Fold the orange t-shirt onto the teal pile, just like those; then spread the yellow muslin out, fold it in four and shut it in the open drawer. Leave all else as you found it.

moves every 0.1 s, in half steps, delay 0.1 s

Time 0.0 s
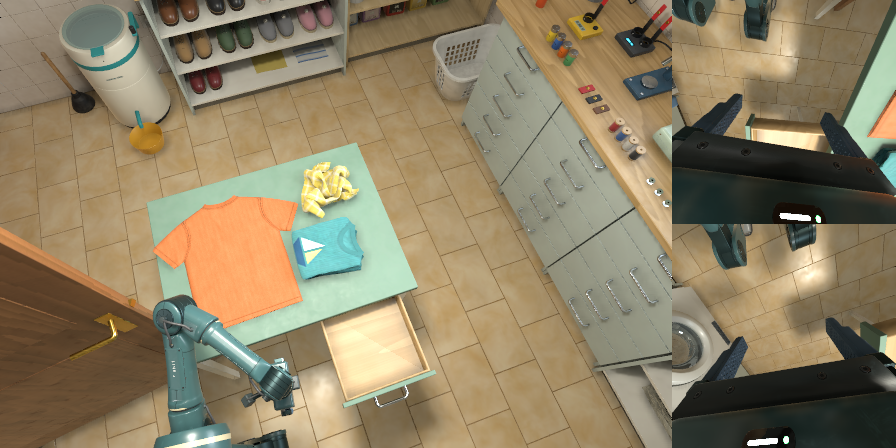C566 R493841205499600500478500598110e511792132 L464824266500600499478501598110e399769305

hold
R500496500 L500496500
R500484500e500484500 L500484500e500484500
R500466500e500466500 L500466500e500466500
R500452500e500454500 L500454500e500454500
R500448500e500452500 L500448500e499452497
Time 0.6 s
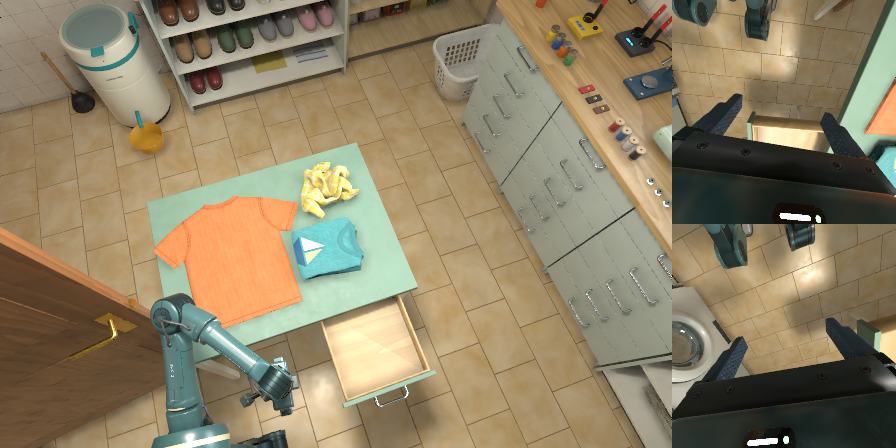C566 R493834205499600500478500598110e511786132 L464817266500600499478501598110e399763305

R500452500e500454500 L500450500e499456497
R500460500e500460500 L500460500e500462500
R500462500e500462500 L500462500e500462500
R500462500e500462500 L500462500e500460500
R500462500e500462500 L500462500e500460500
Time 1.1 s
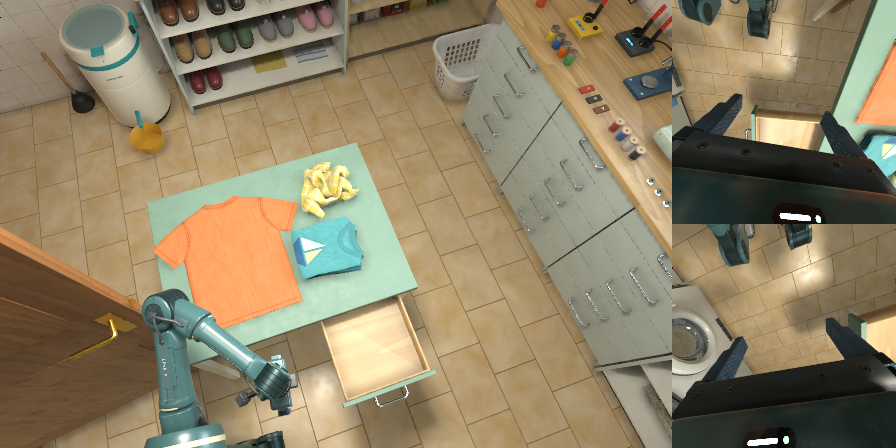C566 R493822205499600499478500598110e511775132 L464805266500600499478501598110e399751305

R500462500e500460500 L500462500e502460501
R500468500e500462500 L500468500e501462503
R500482500e500476500 L500482500e501474503
L500496500
hold
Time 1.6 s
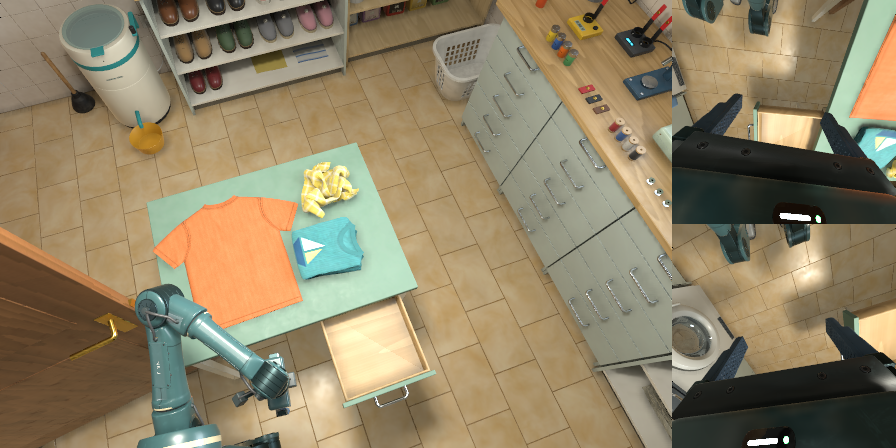C566 R493816205499600499478500598110e511767132 L464799266500600499478501598110e399744305

hold
hold
hold
B502500500
B506498500
B511496501
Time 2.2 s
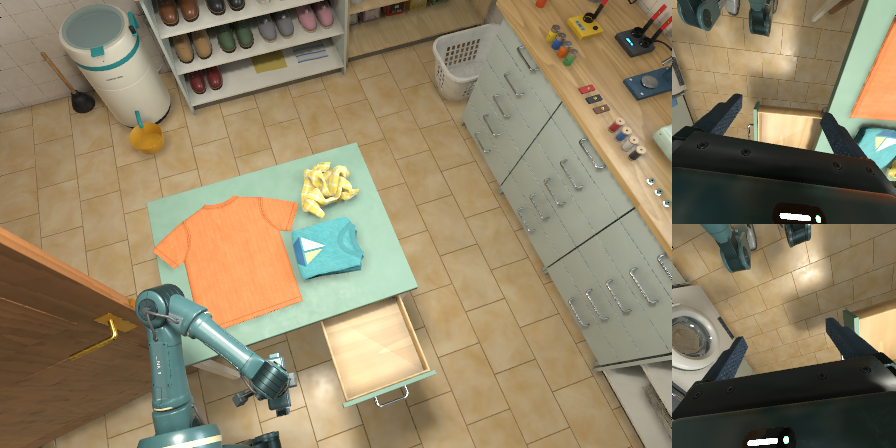C566 R493816205499600499478500598110e512767132 L464799266500600499478501598110e400744305

B517494502
B523493502
B529491502
B535489503
B540488504
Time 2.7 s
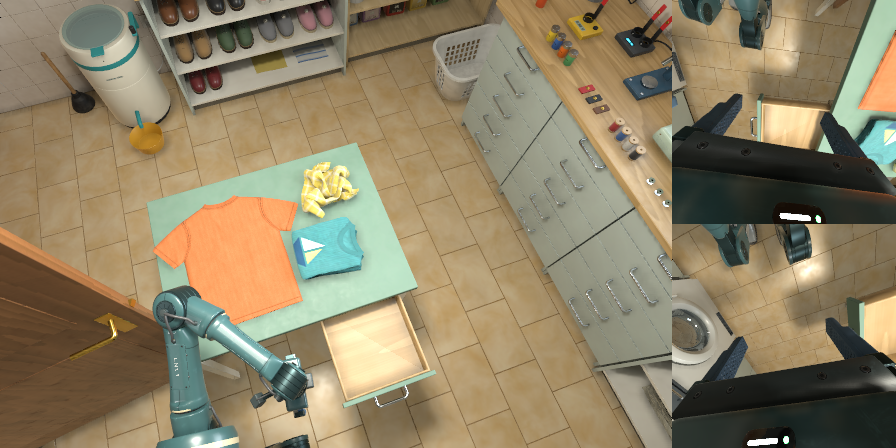C566 R507816204499600499478500597110e526767132 L478799265500600499478501597110e413744304

B544486504
B548485504
B552483504
B556482504
B559481505
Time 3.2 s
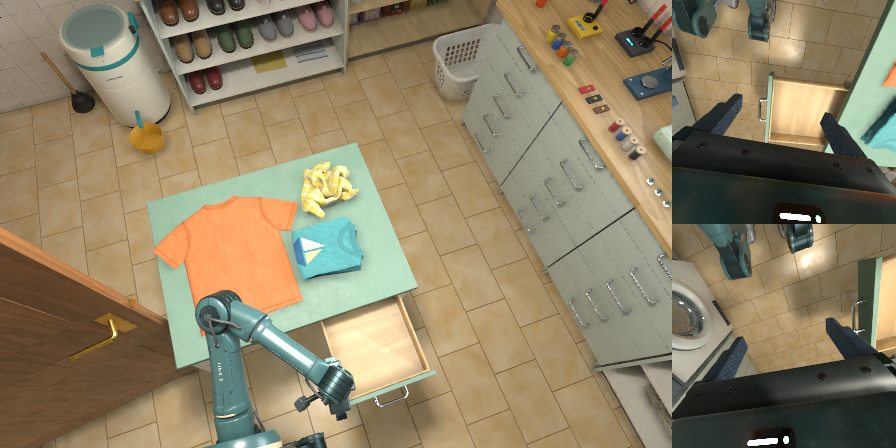C566 R535816203499600499476500597110e555767131 L505799264500600499476501597110e439744301

B562481505
B565480506
B568479506
B568479506
B570478506
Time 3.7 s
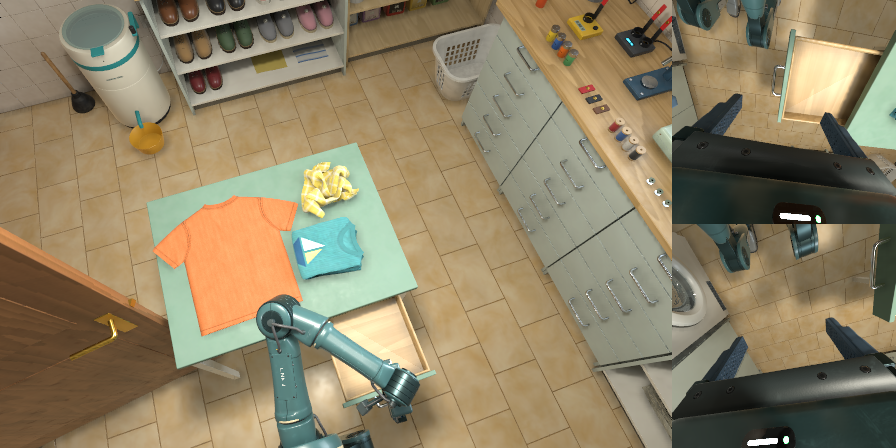C566 R571816203499600499474500597110e593767131 L540799263500600499474501597110e474744299

B570478506
B571478506
B570478505
B570478505
B568479506
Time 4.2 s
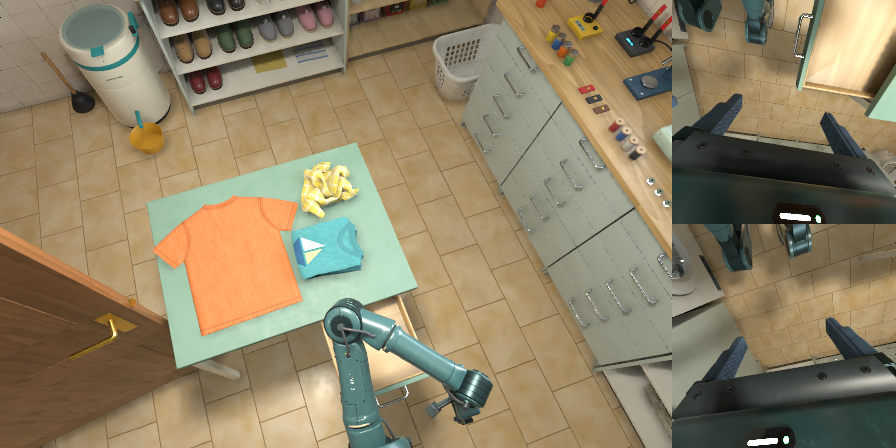C566 R611816203499600499472500596110e634767132 L578799262500600499472501596110e511744297

B567479506
B564480506
B562480505
B559481505
B555483504
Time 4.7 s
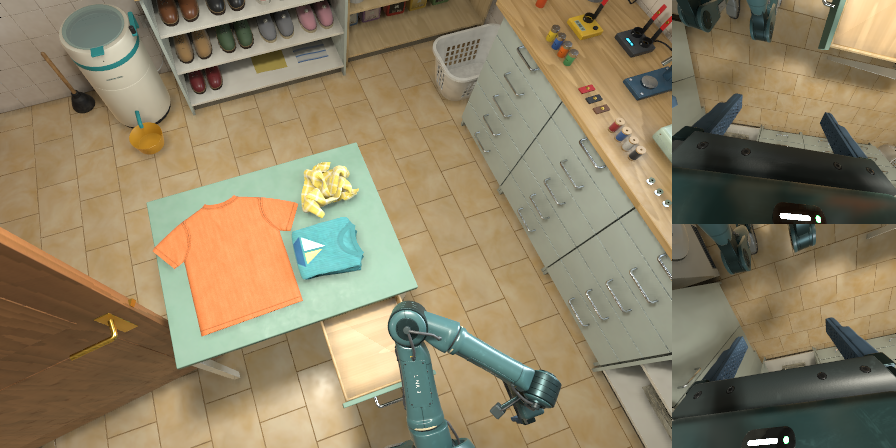C566 R646816204499600499470500595110e671767133 L612799263500600499470501595110e544744296

B551484504
B547485504
B542487504
B538488503
B532490503
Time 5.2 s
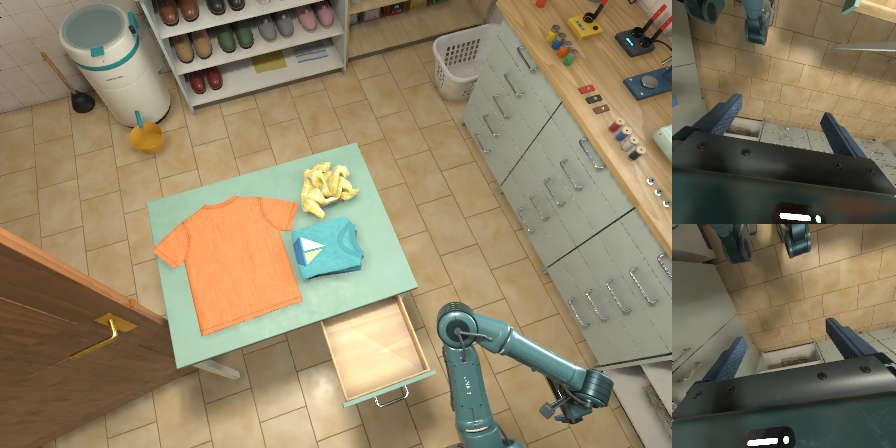C566 R671816205499600499469500595110e697767135 L636799264500600499469501595110e568744296

B527492502
B521493502
B516495501
B510497501
B505499501
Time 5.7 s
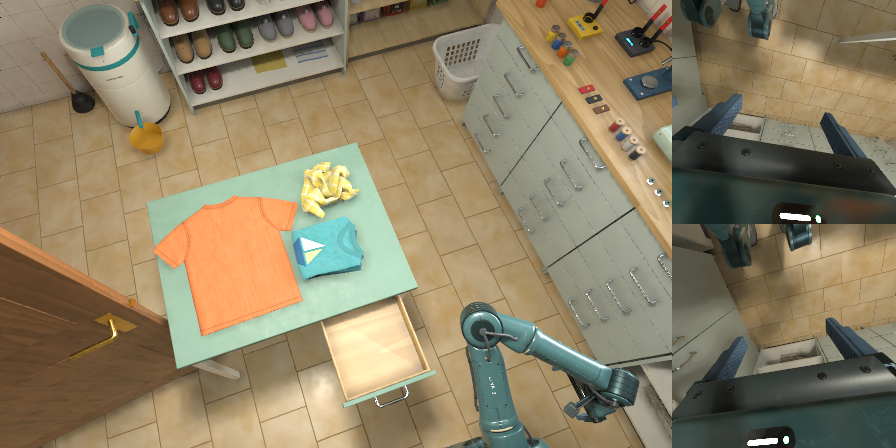C566 R682816206499600499468500595110e708767136 L647799264500600499468501595110e579744296

B503500503
B506500508
B511500515
B517500523
B523500530
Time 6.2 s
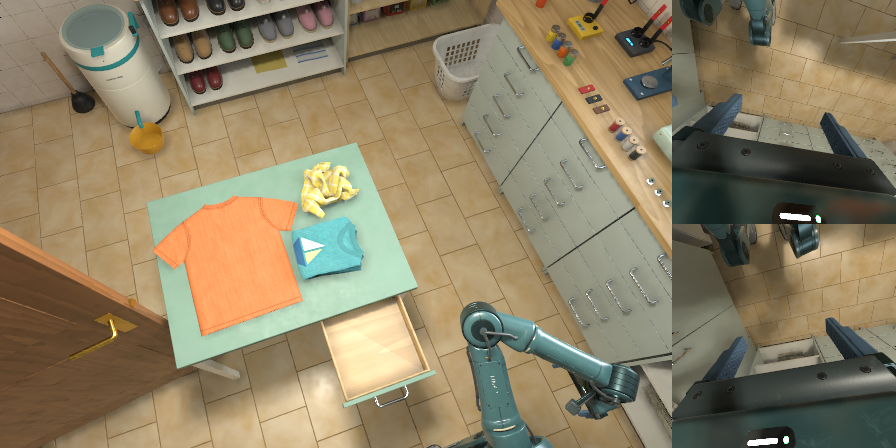C566 R685816211499600499464500593110e714767142 L647799267500600499464501593110e578744296

B527501535
B531501541
B536501548
B541502553
B544503558
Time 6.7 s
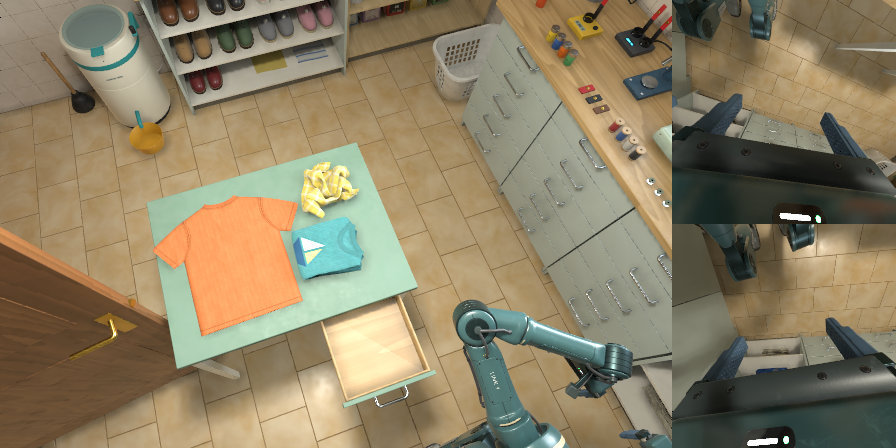C566 R694816230500600499449500586110e734767167 L647799280500600499449501586110e574744297

B547503562
B551503568
B554503572
B557504576
B559504578
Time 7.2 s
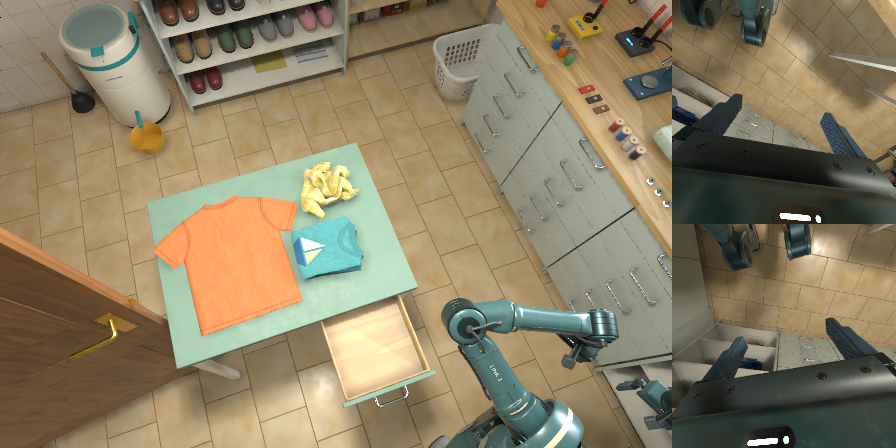C566 R700816264500600499429500570110e755767213 L642799300500600499429501570110e567744298

B560505579
B561505582
B563505584
B563505584
B564505585
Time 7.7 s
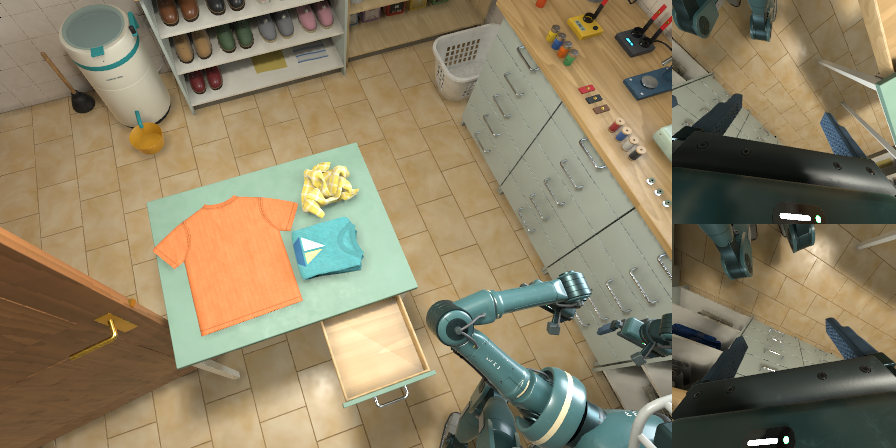C566 R696816305500600499411500545110e764767273 L630799321501600499411501545110e559744296

B563505584
B563505584
B562505582
B560504580
B558504578
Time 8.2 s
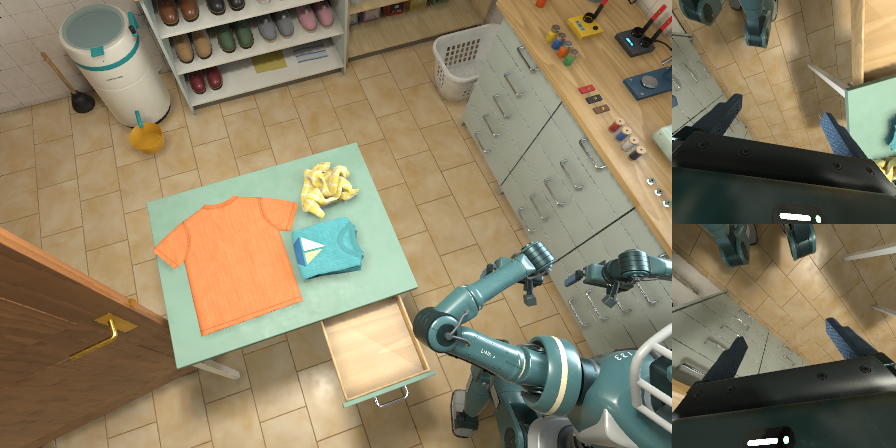C566 R680816343500600499401500515110e754767334 L612799338501600499401501515110e552744292

B556504575
B554504572
B551503567
B548503564
B545502560
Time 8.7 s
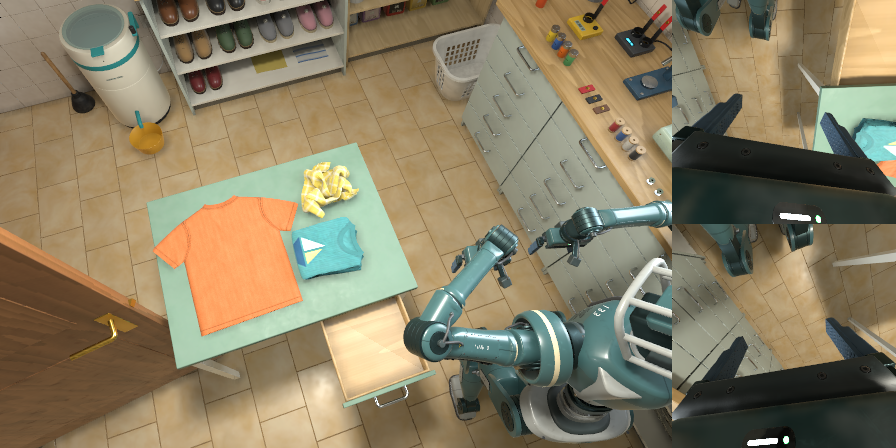C566 R657816369500600499401500488110e731767381 L593799347501600500401501488110e547744287

B540502554
B537502549
B532501542
B528501537
B523500531
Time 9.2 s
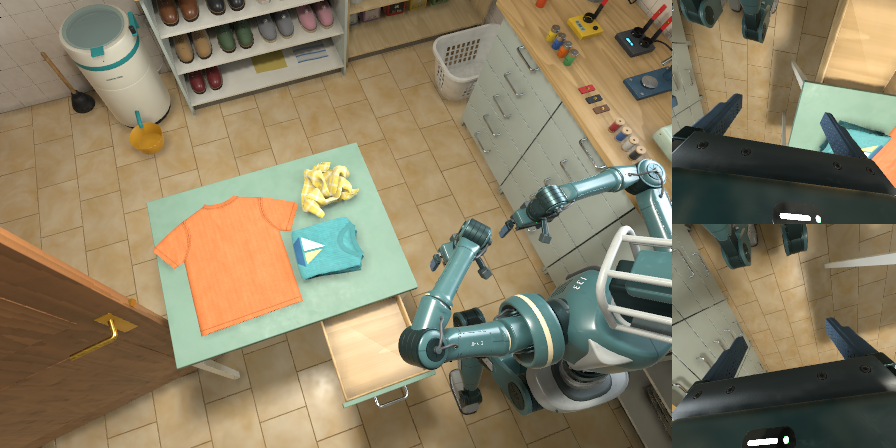C566 R638816384501600499404500471110e709767407 L579799350501600500404501471110e545744283

B518500524
B512500516
B507500510
B504500504
B508500500
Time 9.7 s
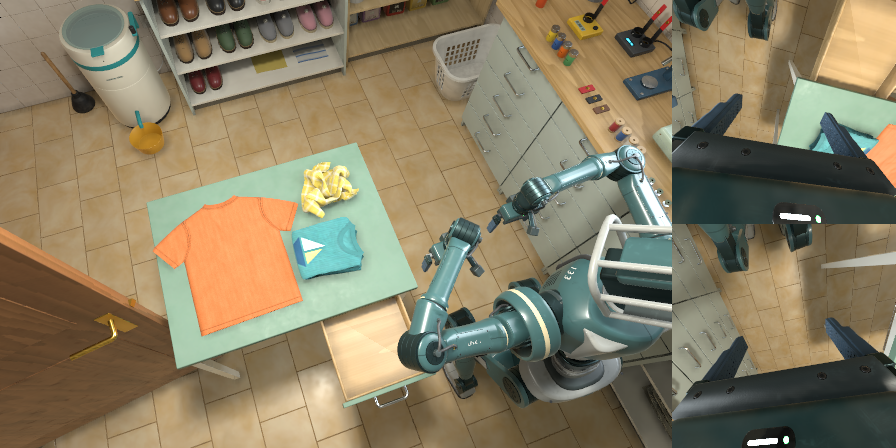C566 R632816387501600499406500466110e701767415 L575799350501600500406501466110e545744282

B518500499
B531500500
B543500500
B552500500
B559500500
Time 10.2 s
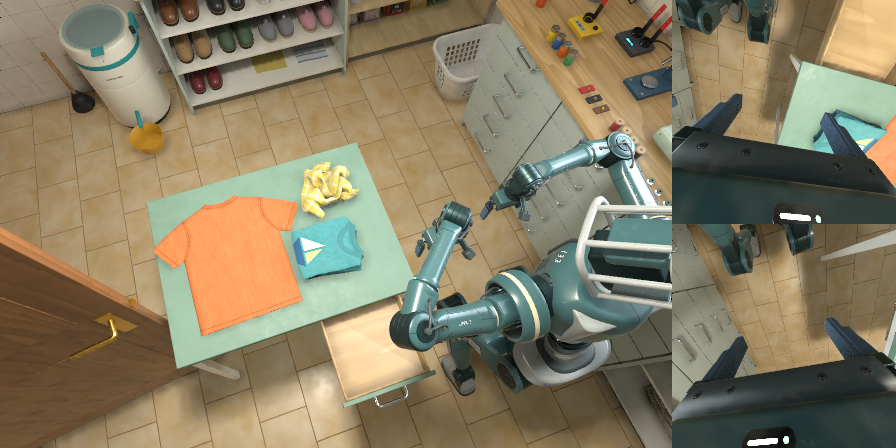C566 R626816404501600500406500466110e696767432 L569799367501600500406501466110e538744299

B562500500
B564500500
B564500500
B561500500
B555500500
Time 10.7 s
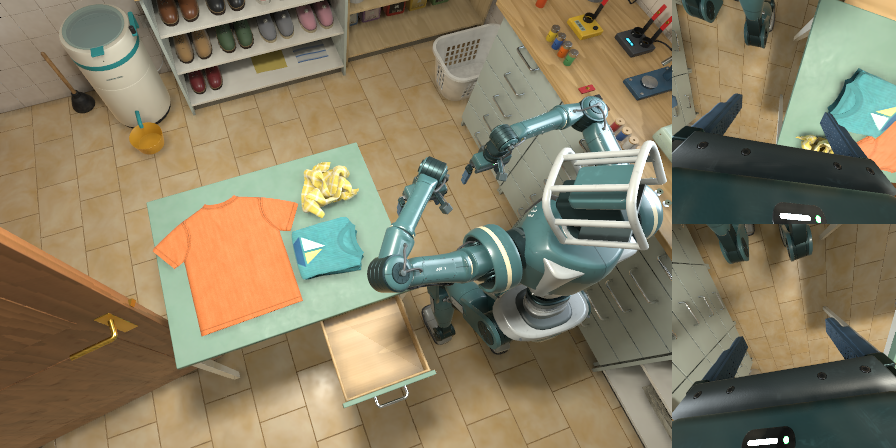C566 R614816436501600499406500466110e684767464 L557799400501600500406501466110e527744331

B547500500
B537500500
B526500500
B514500500
hold
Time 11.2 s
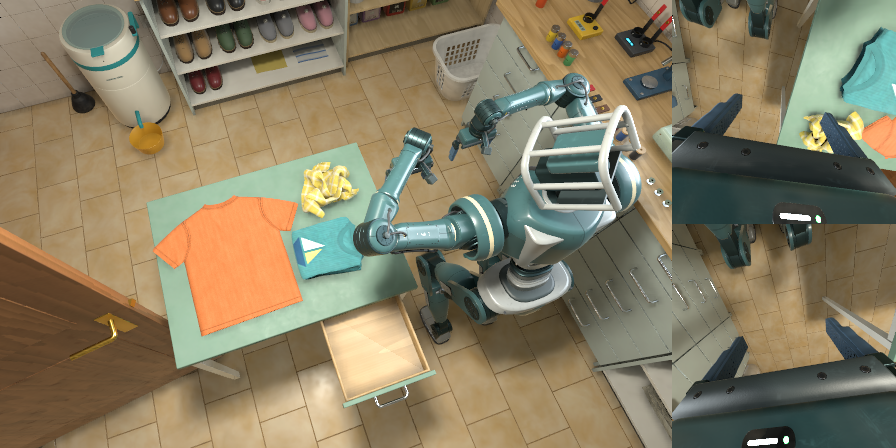C566 R608816454501600499406500466110e678767481 L551799417501600499406501466110e521744348

hold
hold
hold
hold
hold
